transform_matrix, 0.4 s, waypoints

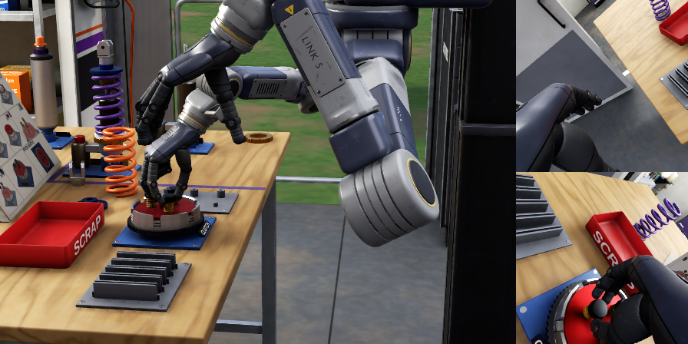R 462 -89 87, 0 -1 -100, 86 51 0, 23, tips 9 28 124, 24 65 125, 6 66 125, -10 42 56, -22 42 51. L 305 369 328, 0 0 -100, -100 0 0, 96, tips 15 12 123, 21 -106 124, 4 -106 125, -13 -107 122, -28 -104 102. Base. Camera 61 1433 603, 14 -95 -29, -99 -15 -1
right matrix: -0.512 0.859 0.001 0.462 0.859 0.512 -0.007 -0.089 -0.006 -0.002 -1.000 0.087; gripper: 0.023; thumb: 0.009 0.028 0.124; index: 0.024 0.065 0.125; middle: 0.006 0.066 0.125; ring: -0.010 0.042 0.056; little: -0.022 0.042 0.051
left matrix: 0.000 -1.000 -0.003 0.305 -1.000 0.000 -0.003 0.369 0.003 0.003 -1.000 0.328; gripper: 0.096; thumb: 0.015 0.012 0.123; index: 0.021 -0.106 0.124; middle: 0.004 -0.106 0.125; ring: -0.013 -0.107 0.122; little: -0.028 -0.104 0.102
base: 0.000 0.000 0.000

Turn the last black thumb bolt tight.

right matrix: -0.927 0.374 -0.005 0.462 0.374 0.927 -0.009 -0.091 0.001 -0.010 -1.000 0.086; gripper: 0.029; thumb: 0.014 0.024 0.124; index: 0.023 0.068 0.125; middle: 0.006 0.069 0.125; ring: -0.010 0.040 0.064; little: -0.021 0.039 0.058
left matrix: 0.000 -1.000 -0.002 0.305 -1.000 0.000 -0.002 0.369 0.002 0.002 -1.000 0.328
